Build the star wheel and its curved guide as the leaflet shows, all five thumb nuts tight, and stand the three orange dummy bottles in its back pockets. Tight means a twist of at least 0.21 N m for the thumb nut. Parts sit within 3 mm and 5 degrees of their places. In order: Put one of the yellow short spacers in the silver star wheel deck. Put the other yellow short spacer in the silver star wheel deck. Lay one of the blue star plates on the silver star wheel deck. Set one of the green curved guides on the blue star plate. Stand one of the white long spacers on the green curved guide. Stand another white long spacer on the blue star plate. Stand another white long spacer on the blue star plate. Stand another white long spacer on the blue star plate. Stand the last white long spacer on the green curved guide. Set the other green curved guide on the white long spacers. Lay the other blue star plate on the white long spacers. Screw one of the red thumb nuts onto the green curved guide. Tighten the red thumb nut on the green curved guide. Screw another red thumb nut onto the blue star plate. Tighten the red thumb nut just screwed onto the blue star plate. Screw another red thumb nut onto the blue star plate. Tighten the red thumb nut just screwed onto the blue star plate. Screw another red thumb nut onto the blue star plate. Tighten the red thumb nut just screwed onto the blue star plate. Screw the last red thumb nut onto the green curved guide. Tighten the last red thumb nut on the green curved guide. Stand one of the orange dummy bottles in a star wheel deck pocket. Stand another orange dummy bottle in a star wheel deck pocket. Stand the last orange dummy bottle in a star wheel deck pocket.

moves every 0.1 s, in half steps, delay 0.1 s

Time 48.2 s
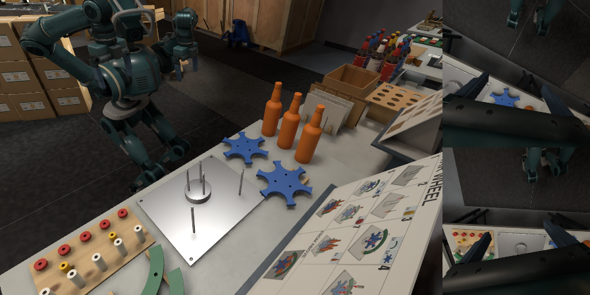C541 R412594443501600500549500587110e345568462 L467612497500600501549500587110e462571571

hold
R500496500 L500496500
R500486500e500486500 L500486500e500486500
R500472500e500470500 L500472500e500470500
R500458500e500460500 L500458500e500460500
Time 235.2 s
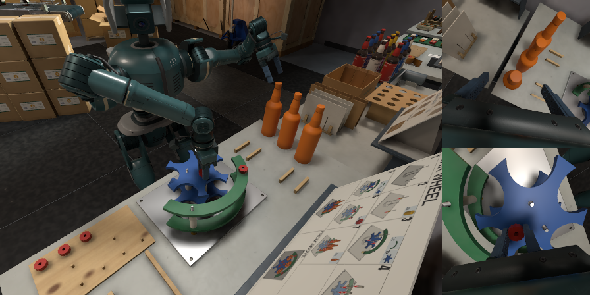C541 R491647384500600500459500591034e422561380 L565609495545585473449500414110e532610567

R498500502
R498500502500492500500
R500500500500456500500
R500500500500416500500
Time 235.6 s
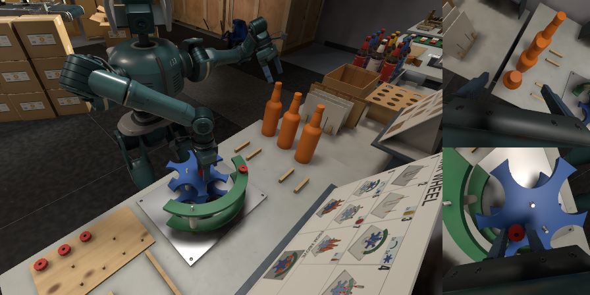C541 R491647384500600500454500589038e422561380 L565609495545585473449500414110e532610567

R500500500500398500500
R500500500500396500500
R500500500502396500500
R502500500502394500500
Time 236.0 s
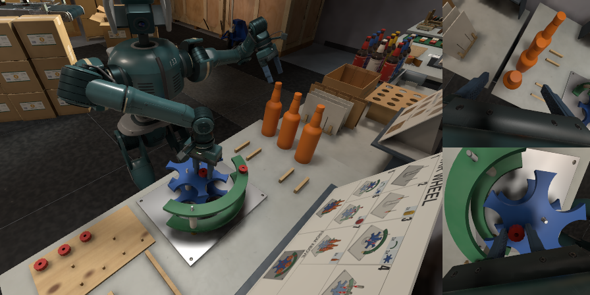C541 R491647383500600499410500543038e421566376 L565609495545585473449500414110e532610567

R500500500500394500500e495516491
R500500500500394500500
R500500500500394500500
R500500500500396500500
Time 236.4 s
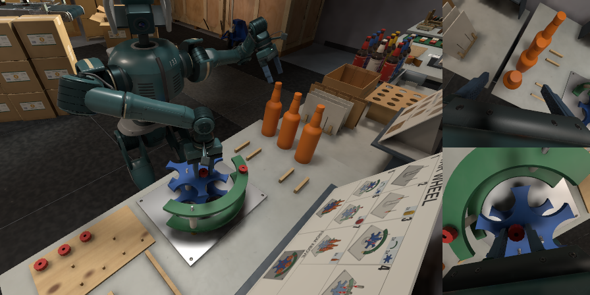C541 R491647384500600500410500457038e420570374 L565609495545585473449500414110e532611567

R500500500500396500500
R500500500502394500500
R500500500502394500500e497512494
R500500500500396500500
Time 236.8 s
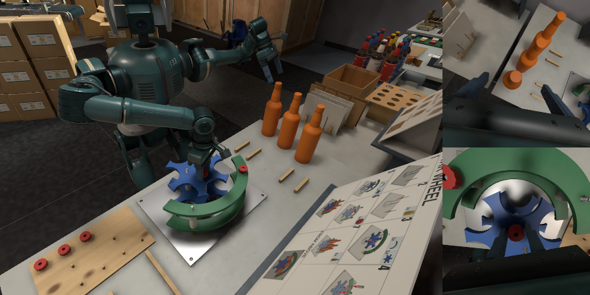C541 R491647383500600500458500409038e419575372 L565609495545585473449500414110e532611567

R500500500500396500500
R500502500502394500500
R500500500502394500500
R500500500500394498500
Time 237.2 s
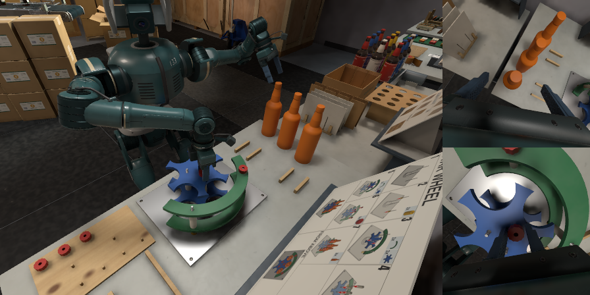C541 R491647384499600500534500406038e418578370 L565609495545585473449500414110e532610567

R500500500500396500500e498508498
R500500500500396500500
R502500500500394500500
R500500500500394500500
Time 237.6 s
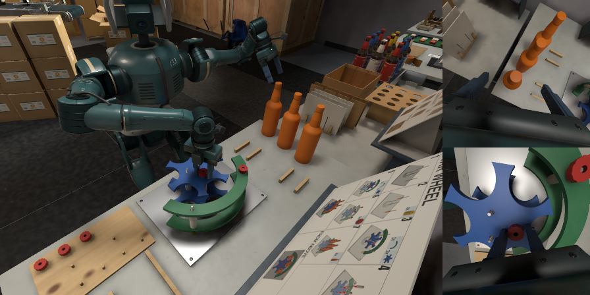C541 R491647384500600500594500466038e418581370 L565609495545585473449500414110e532611567

R500500500500394500500
R500500500502394500500e500508498
R500500500500396500500
R500500500500396500500
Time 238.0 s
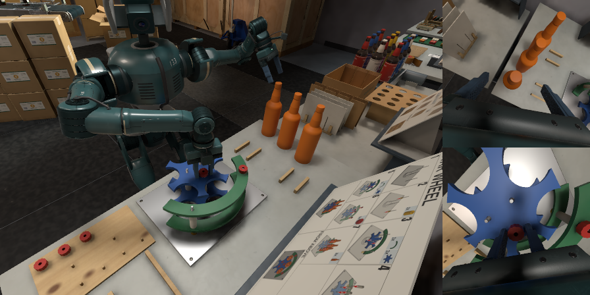C541 R491647383500600500590500543038e418583369 L565609495545585473449500414110e532610567

R500500500500394500500
R500500500500402500500
R500500500500438500500
R500500500
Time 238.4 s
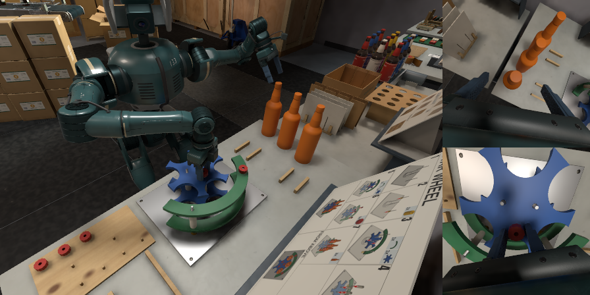C541 R491647384500600500539500592038e417586368 L565609495545585473449500414110e532610567

hold
hold
R500500500500500502462
hold
R500500500500500500500
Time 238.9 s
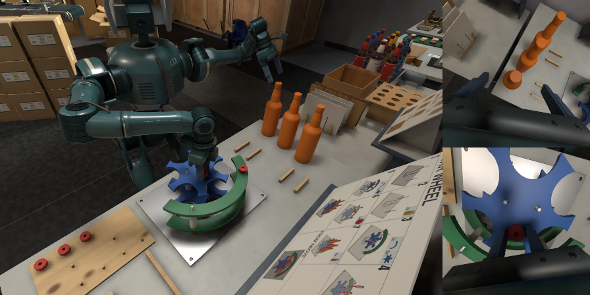C541 R491647384500600500535500594035e418586368 L565609495545585473449500414110e532610567

hold
hold
hold
R500500500500524500500
R500500500500566500500e500488502
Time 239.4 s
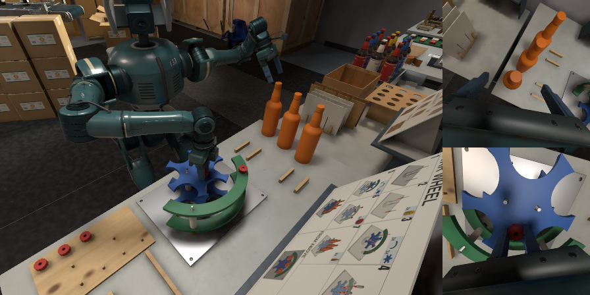C541 R491647384500600500535500594029e418586368 L565609495545585473449500414110e532610567

R500500500500594500500
R500500500498604500500
R500500500498606500500
R500500500498604500500
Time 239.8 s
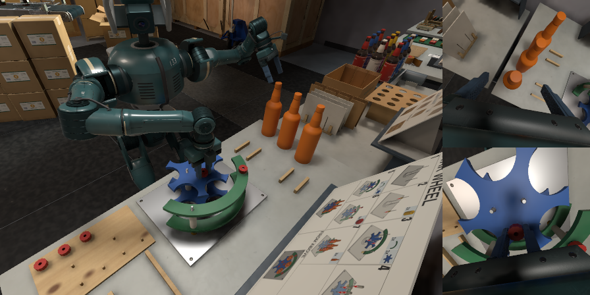C541 R491647384500600500576500565029e418584369 L565609495545585473449500414110e532610567

R500500500498604500500e501484504
R500500500498606500500
R500500500498606500500
R502500500498606500500
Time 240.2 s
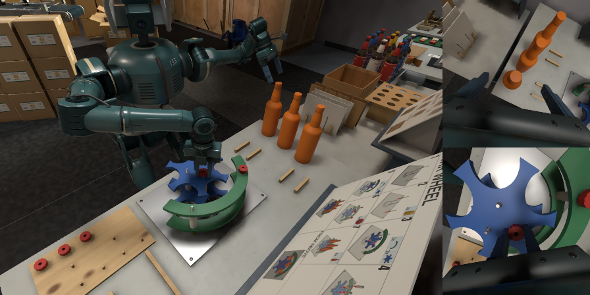C541 R491647383500600500600500492029e418582369 L565609495545585473449500414110e532610567

R502500500498606500500e505482507
R502500500498606500500
R502500500500606502500
R502500500500604502500
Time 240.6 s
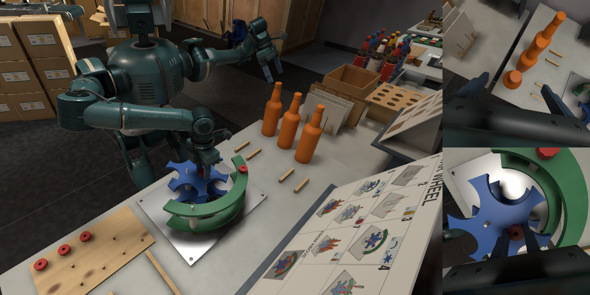C541 R490647384500600500557500418029e418579370 L565609495545585473449500414110e532610567

R502500500498604500500
R502500500498606500500e505480509
R502500498498606500500
R502500498498606502500
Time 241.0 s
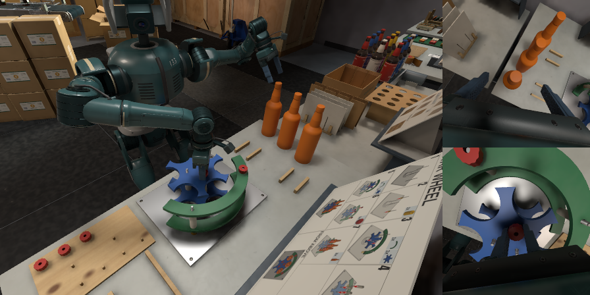C541 R490647384500600500482500402029e418576371 L565609495545585473449500414110e532610567

R502502498498606502500
R502502498498606500500e507478511
R502502498498606500500
R500502498498606502500
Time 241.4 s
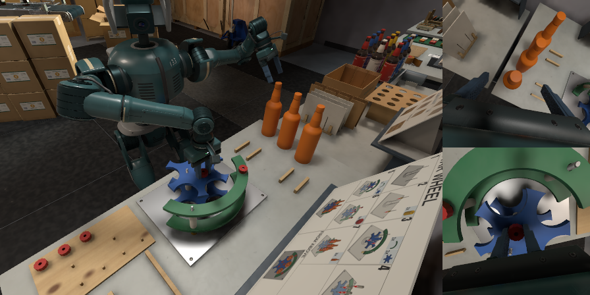C541 R491647384500600500418500443029e419572373 L565609495545585473449500414110e532610567

R500502498498604502500
R500502498498604502500
R500502498498606502500
R500502498500606502500e510474517
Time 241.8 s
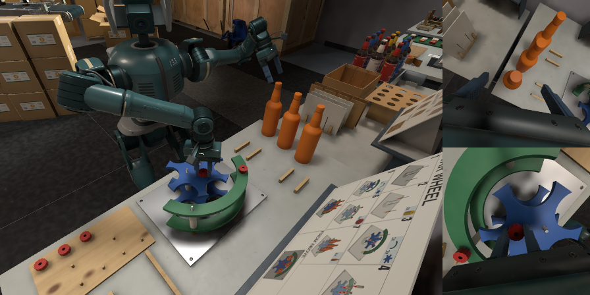C541 R491647384501600500402500517029e420568375 L565609495545585473449500414110e532610567

R500502498500606502500
R498502498500606502500
R498502498500582502500
R498502498500540502500
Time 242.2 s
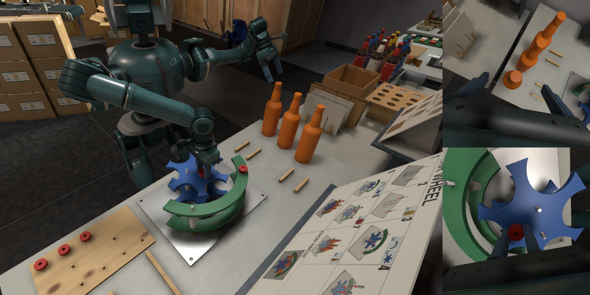C541 R491647384501600500435500576029e422563378 L565609495545585473449500414110e532610567

hold
hold
R498502498500500502510
R498502498500500502509
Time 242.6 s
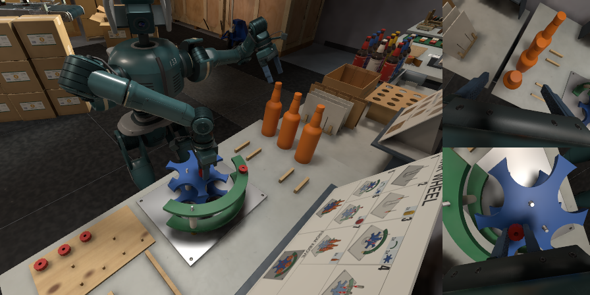C541 R491647384501600500459500591029e422562379 L565609495545585473449500414110e532610567

hold
hold
R502498502500492500500
R500498502500456500500
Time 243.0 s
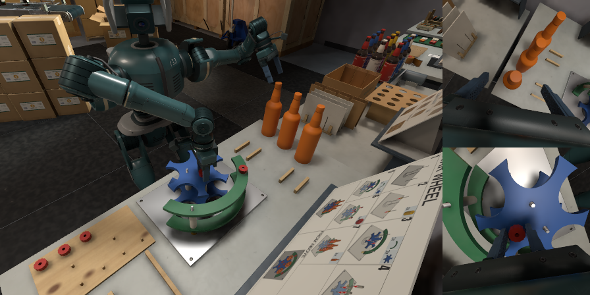C541 R491647383500600500459500591038e422562379 L565609495545585473449500414110e532610567

R500500500500416500500
R500502500500398500500
R500500500500396500500
R500500500500394500500
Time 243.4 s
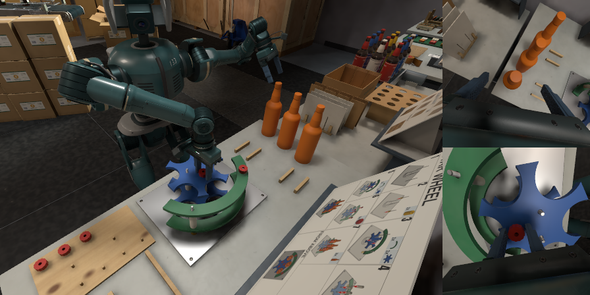C541 R491647384500600500419500559038e421565377 L565609495545585473449500414110e532610567

R500500500502394500500
R500500498502394500500
R500500500500396500500
R500500500500396500500e497512494
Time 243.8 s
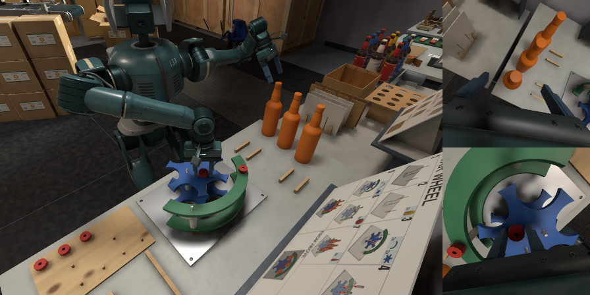C541 R491647383500600500401500484038e420571374 L565609495545585473449500414110e532610567

R500500500500394500500
R500500500500394500500
R500502500500396500500
R502500500500394500500
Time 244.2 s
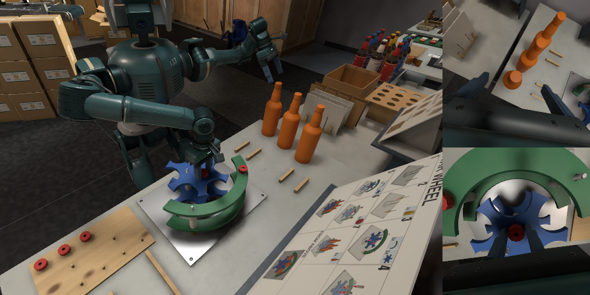C541 R491647384499600500441499419038e419574372 L565609495545585473449500414110e532610567

R500500500502394500500
R500500500502394500500e497512496
R500500500500396500500
R500498500500396500500
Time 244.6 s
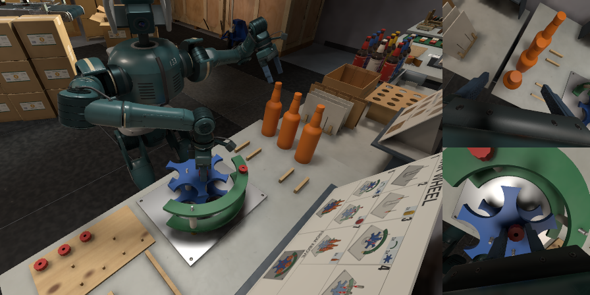C541 R491647384500600500515500401038e418578371 L565609495545585473449500414110e532610567

R500500500502394500500
R500502500502394500500
R500500500500394500500e498506498
R500500500500396500500
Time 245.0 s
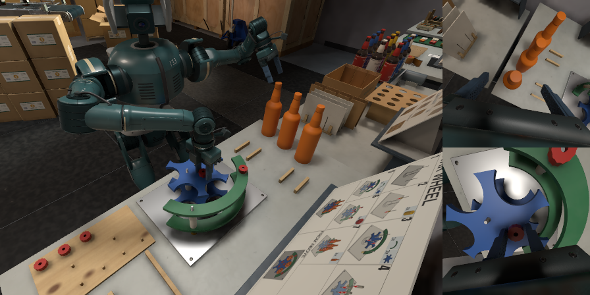C541 R491647383500600500581500441038e418581370 L565609495545585473449500414110e532610567

R500500500500396500500
R500500500500394500500
R500500500502394500500
R500500500502396500500
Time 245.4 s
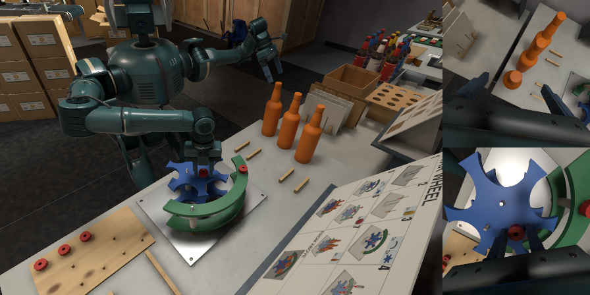C541 R491647384500600499600500505038e418583369 L565609495545585473449500414110e532610567

R500500500500394500500e498508498
R500500500500394500500
R500500500500402500500
R500500500500438500500
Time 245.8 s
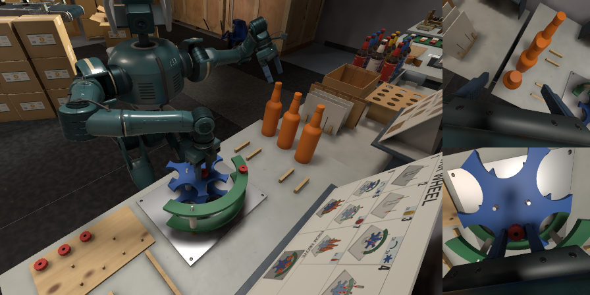C541 R491647384500600500559500581038e418585368 L565609495545585473449500414110e532610567

R500500500
hold
R500500500500500500500
hold
R500500500500500500462
hold
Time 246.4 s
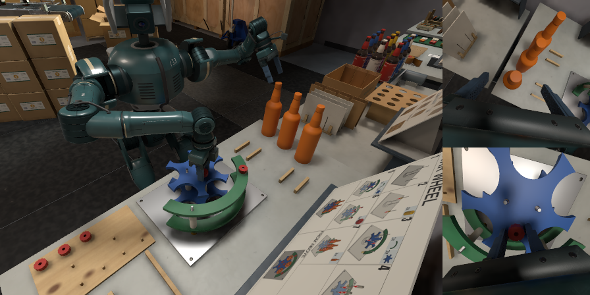C541 R491647384500600500535500594038e417586368 L565609495545585473449500414110e532610567

hold
hold
R500500500500508500500
R500500500500544500500e502490502
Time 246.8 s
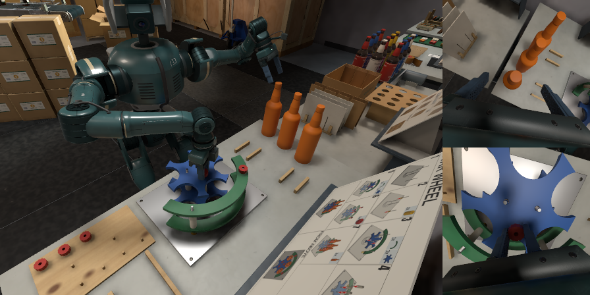C541 R491647384500600500535500594029e417586368 L565609495545585473449500414110e532610567

R500500500500582500500
R500500500500602500500
R500500500500606500500
R500500500500606500500
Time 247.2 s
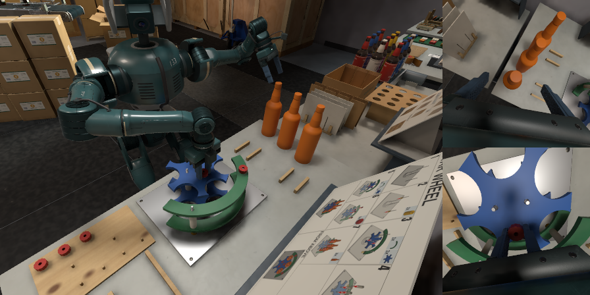C541 R491647384500600500569500572029e418585369 L565609495545585473449500414110e532610567

R500500500500604500500e503484504
R500500500500604500500
R500500500500606500500
R500500500500606500500
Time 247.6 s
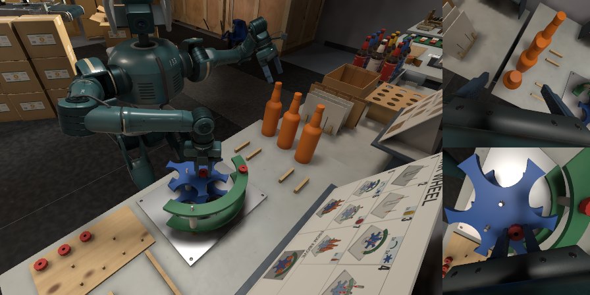C541 R491647384500600500600500492029e418582369 L565609495545585473449500414110e532610567

R502500500500606502500
R502502500500606502500
R502502500498604500500e503482506
R502502500498604500500
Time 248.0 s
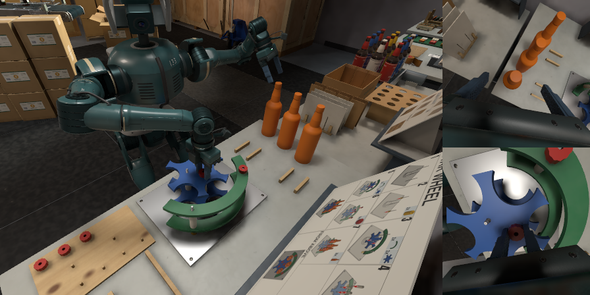C541 R490647384500600500565500424029e418580370 L565609495545585473449500414110e532610567

R502502500500606500500
R502502500500606500500
R502502500500606502500
R502502498500606502500e507480509
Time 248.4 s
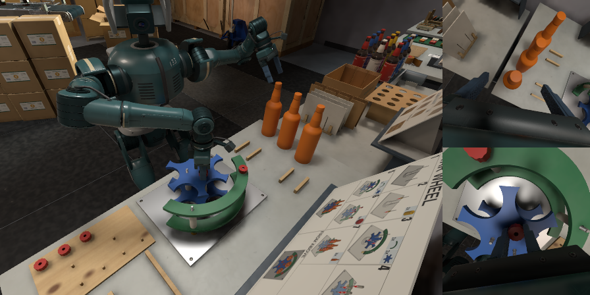C541 R490647384500600500492500400029e418577371 L565609495545585473449500414110e532610567

R502502498498604500500
R502502498498604500500
R502502498498606500500
R500502498498606502500
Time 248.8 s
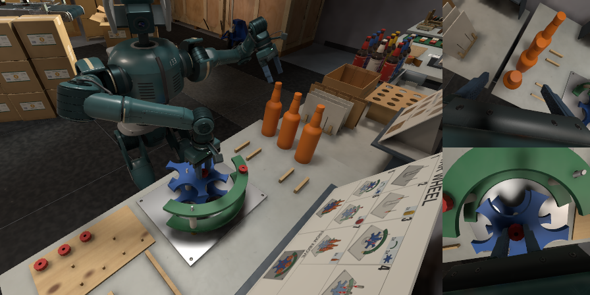C541 R491647384500600500424500435029e419573372 L565609495545585473449500414110e532610567

R500502498498606502500e508478513
R500502498498606502500
R500502498498606502500
R500502498500604502500
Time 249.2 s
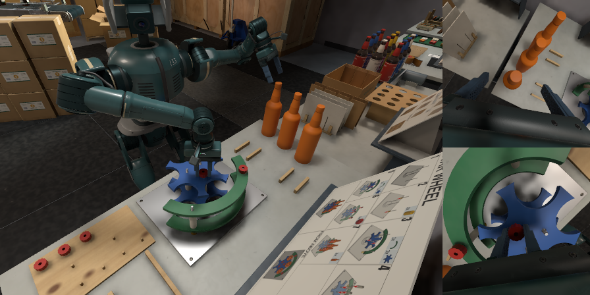C541 R491647384500600500400500508029e420569374 L565609495545585473449500414110e532610567

R500502498500604502500
R500502498500606502500e512474520
R500502498500600502500
R498502498500562502500
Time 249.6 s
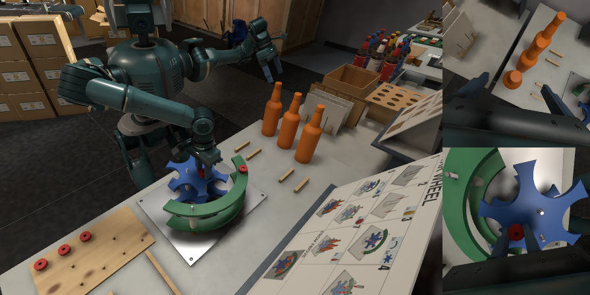C541 R491647384501600500435500576029e421564377 L565609495545585473449500414110e532610567

R498502498500522502500
hold
hold
R498502498500500502510
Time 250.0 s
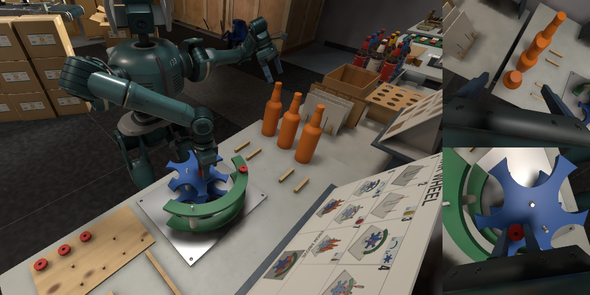C541 R491647384501600500458500591029e422562379 L565609495545585473449500414110e532610567

R498502498500500502509
hold
hold
R502500502500492500500
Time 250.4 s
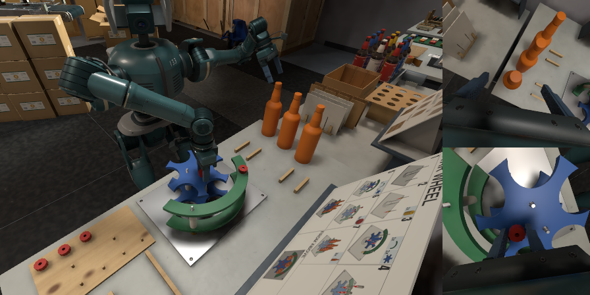C541 R491648383500600500459500591038e422563379 L565609495545585473449500414110e532610567

R502500502500456500500
R500500500500416500500
R498500500500398500500
R500500500500396500500
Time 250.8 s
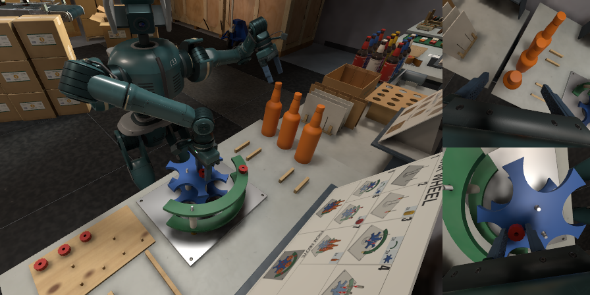C541 R491648384500600500432500573038e422565378 L565609495545585473449500414110e532610567

R500500500500394500500
R500500498500394500500
R500500500502394500500
R500500500500396500500
